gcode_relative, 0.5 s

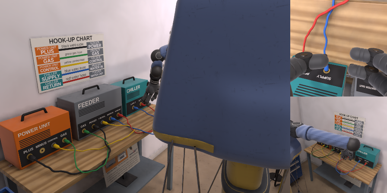R 479 -648 169, 28 -28 -92, 28 94 -21, 32, tips 0 -28 158, 15 27 160, -15 27 160. Base. Camera -77 784 719, 36 -88 -31, -93 -38 -1

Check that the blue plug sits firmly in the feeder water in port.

M2
